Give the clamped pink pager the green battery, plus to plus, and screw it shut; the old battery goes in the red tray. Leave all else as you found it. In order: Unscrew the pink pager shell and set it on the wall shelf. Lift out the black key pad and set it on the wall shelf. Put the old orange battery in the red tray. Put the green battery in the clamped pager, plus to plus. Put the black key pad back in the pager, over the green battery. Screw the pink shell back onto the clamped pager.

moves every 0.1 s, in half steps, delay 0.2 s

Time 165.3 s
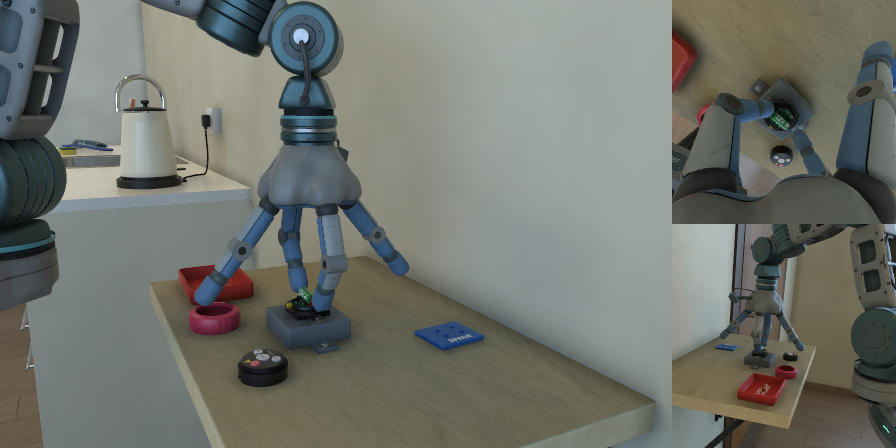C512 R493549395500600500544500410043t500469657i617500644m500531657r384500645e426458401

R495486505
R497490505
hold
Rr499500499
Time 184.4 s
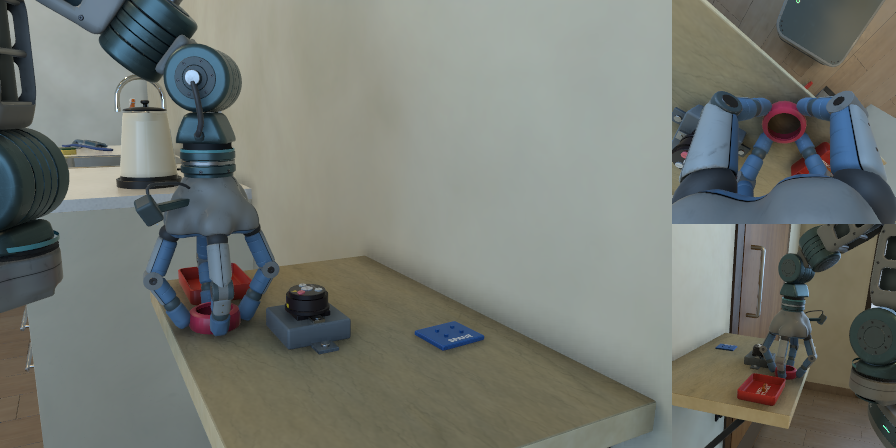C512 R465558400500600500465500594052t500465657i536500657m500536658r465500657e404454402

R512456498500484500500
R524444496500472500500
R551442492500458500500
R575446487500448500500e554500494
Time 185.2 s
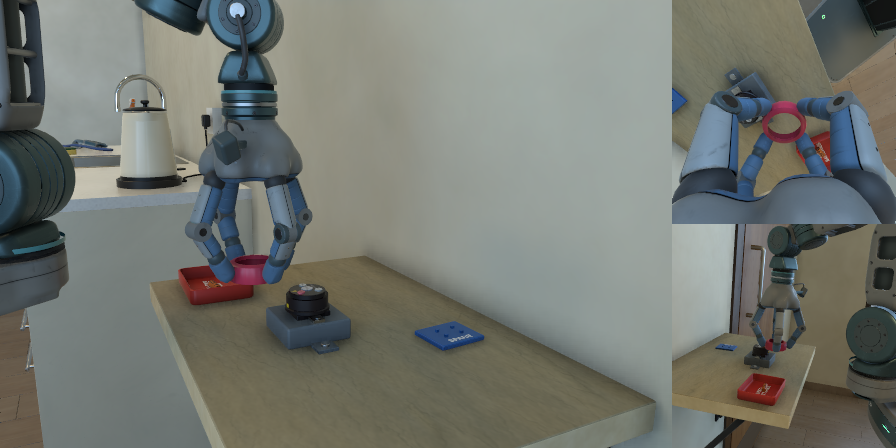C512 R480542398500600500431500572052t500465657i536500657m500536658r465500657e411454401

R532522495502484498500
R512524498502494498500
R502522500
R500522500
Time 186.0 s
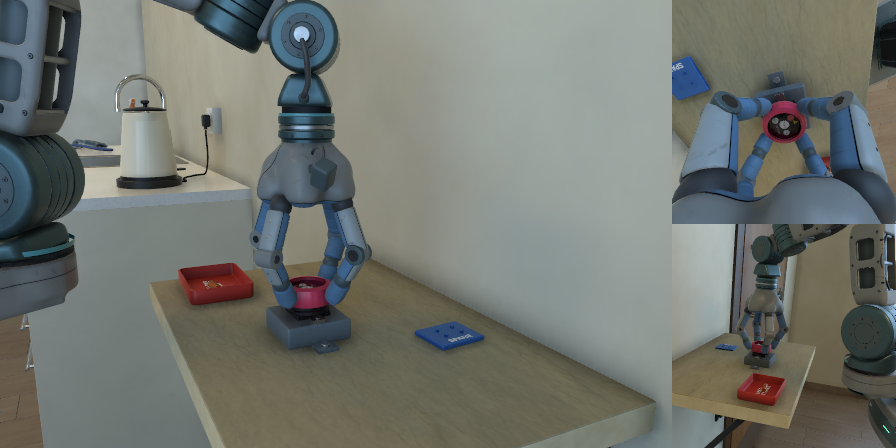C512 R492549396500600500416500554052t500465657i536500657m500536658r465500657e426456398

hold
R500500502500522500500
R500502500500548500500
R500502500500574500500
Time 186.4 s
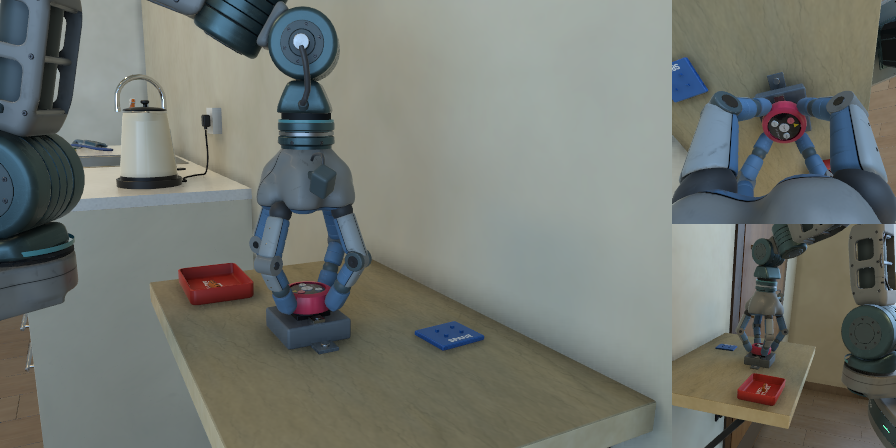C512 R492550395500600500416500554051t500465657i536500657m500535658r465500657e427456398

R500502500500594500500
R500502502500606500500
R500500502500608500500
R500500500500608500500
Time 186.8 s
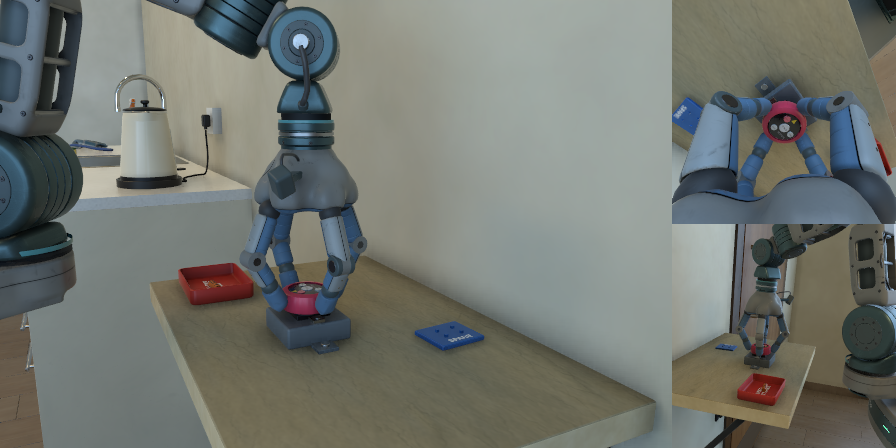C512 R492550395500600500451500587051t500465657i536500657m500535658r465500657e427456398

R500502500500608500500
R500502502500608500500
R500500502500606500500
R500500502500606500500
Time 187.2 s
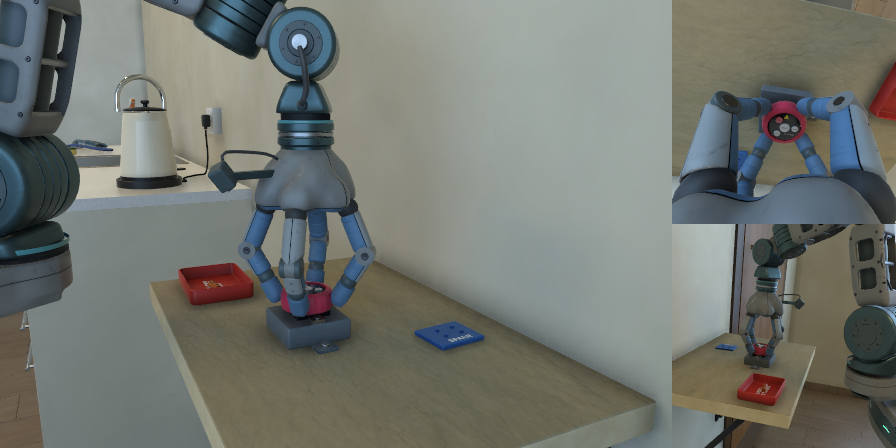C512 R492550395500600500527500596051t500465657i536500657m500535658r465500657e426456399

R500502500500608500500
R500500500500608500500
R500500502500606500500
R500502502500606500500
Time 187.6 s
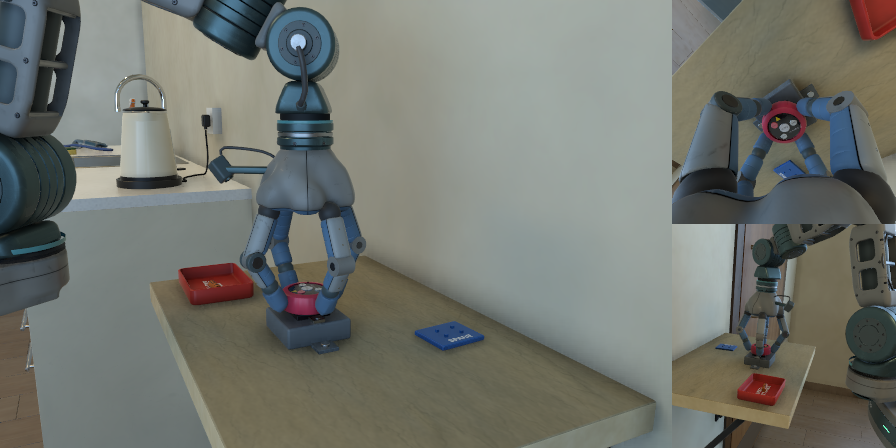C512 R492551395500600500587500550051t500465657i536500657m500535658r465500657e426457400

R500500500500608500500
R500500500502608500500
R500500500502606500500
R500500502500606500500
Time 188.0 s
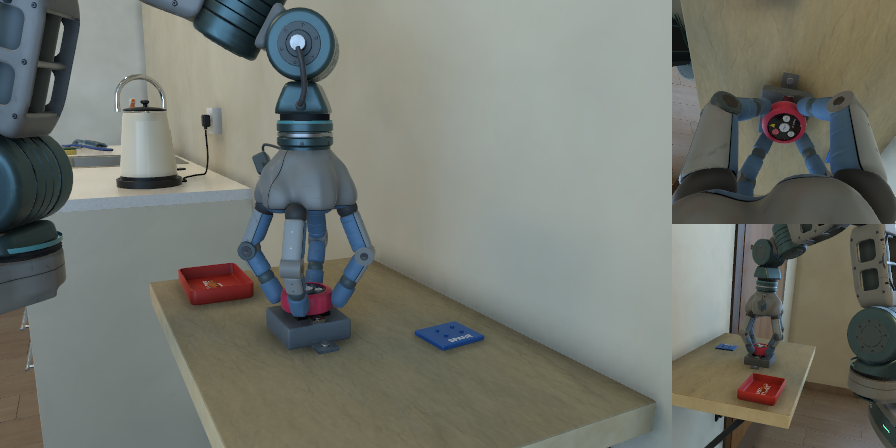C512 R492551395500600500597500474051t500465657i535500657m500535658r465500657e426457400

R500500502500608500500
R500500502500608500500
R500500500502606500500e499510506
R500500500502606500500
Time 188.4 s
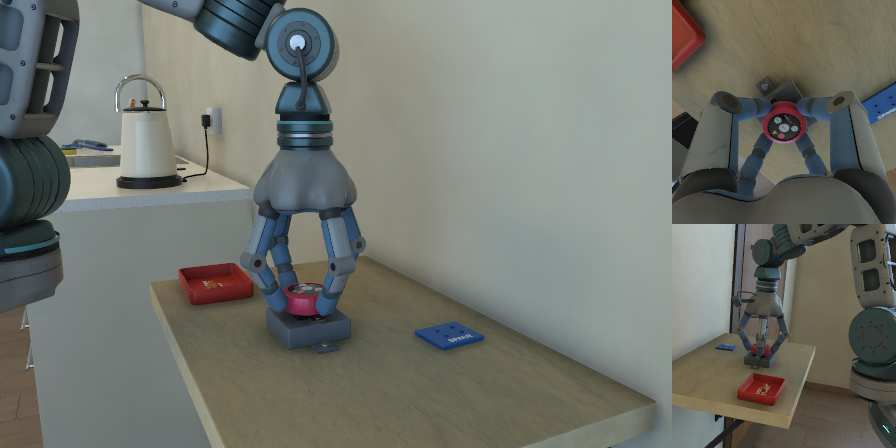C512 R492551395500600500551500414051t500465657i535500657m500535658r465500657e426457401

R500500502500608500500
R500500502500608500500
R500500502500606500500
R500500500500606500500
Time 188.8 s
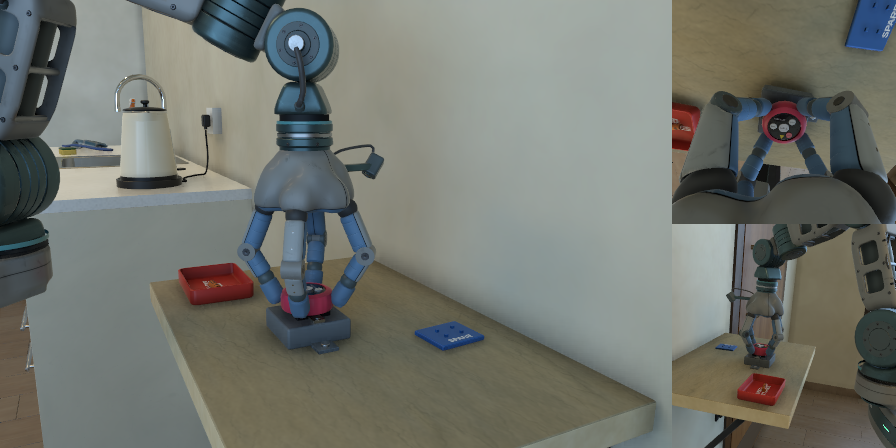C512 R492551395500600500476500403051t500465657i535500657m500535658r465500657e426459402

R500500500500604500500
R500500502500586500500
R500500502500564500500
R500500500500534500500
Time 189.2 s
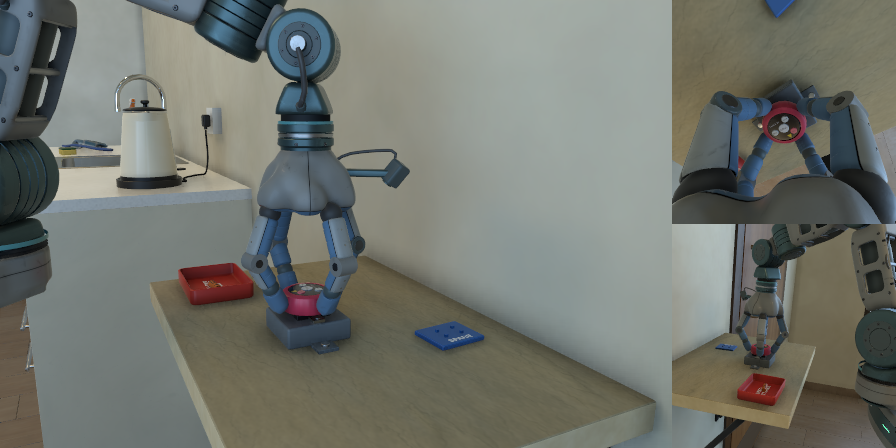C512 R492551395500600500421500439051t500465657i536500657m500535658r465500657e426459402

R500500500500512498500
hold
hold
R500500502500496500500t500515495i477500491m500475490r523500491
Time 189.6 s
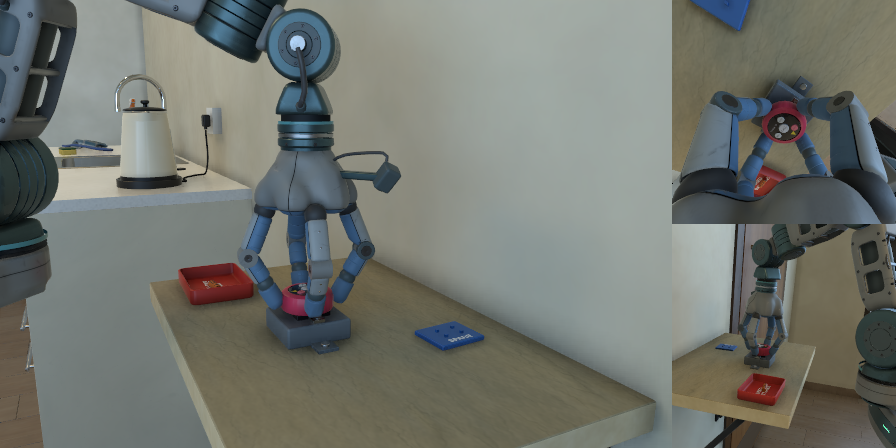C512 R492551395500600500403500474051t500465657i536500657m500535658r465500657e426459402

R500500502500492500500t500505498i492500497m500491497r508500497
R500500500500486500500t500499500i501500500m500501500r499500500
R500500500500478500500t500497500i503500500m500503500r497500500
R500500500500458500500t500495500i505500500m500505500r495500500
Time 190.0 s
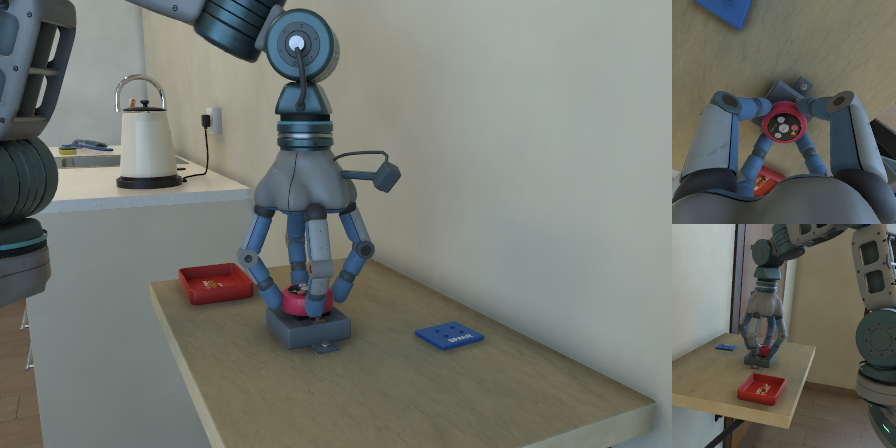C512 R492551395500600500404500473052t500465657i536500657m500536658r465500657e425459402

R500500500500436500500t500492500i508500500m500509500r492500500
R500500500500412500500m500507499
R500500500500396500500i503500500m500504499r496500500
R500500500500388500500t500499500
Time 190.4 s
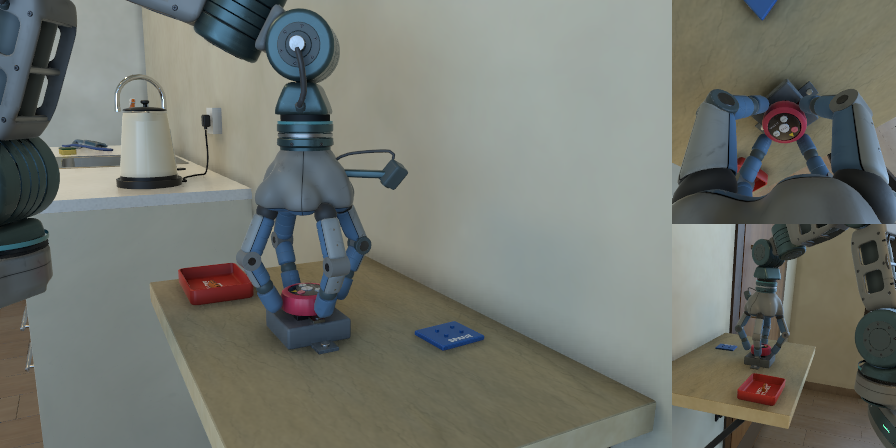C512 R492551396500600500416500445063t500459657i541500657m500541658r459500657e426459402

R500500500500386500500m500499500
R502500498500386500500
R502500500500386500500
R500500500500386500500
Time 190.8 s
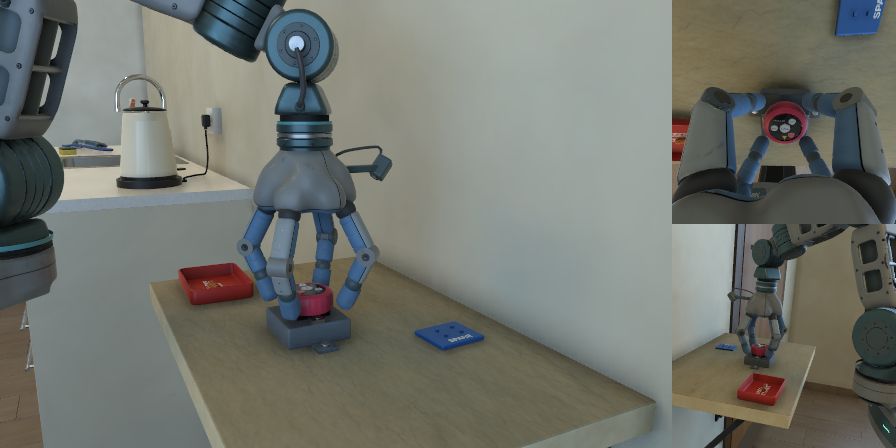C512 R492551396500600500480500402071t500455657i545500657m500545657r456500657e426458401

R500500500500386500500
R500500500500386500500e500504502
R500500500500386502500
R498498500500388500500
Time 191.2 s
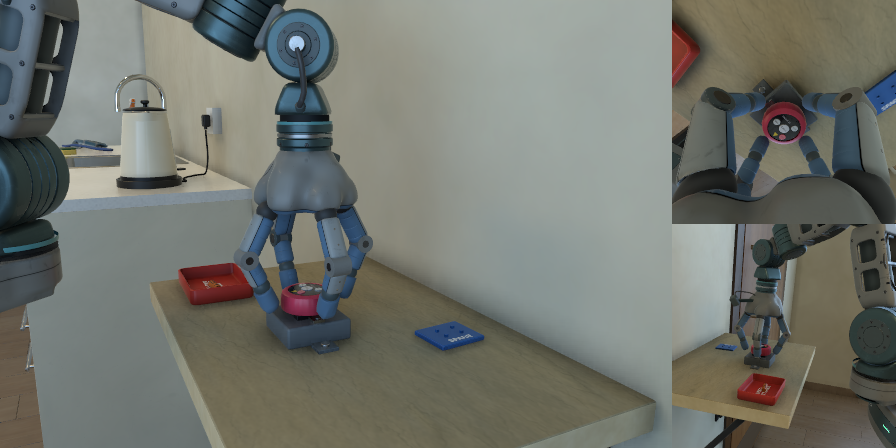C512 R492551396501600500558500419070t500455657i545500657m500544657r456500657e426457401

R502500498500388500500
R500500500500386500500
R500500502500386500500
R500500500500386500500
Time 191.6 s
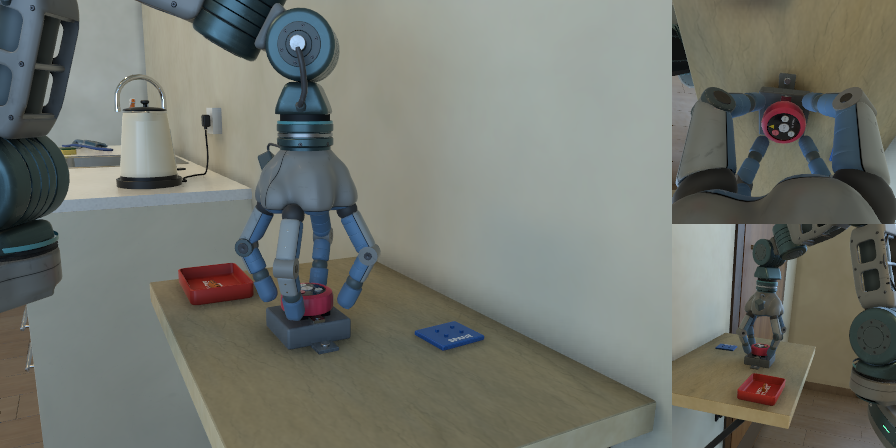C512 R492551395500600501599500487070t500455657i545500657m500544657r456500657e426457401

R500500498498386500500
R500500500500386500500
R500498502500386500500
R500498500500388500500
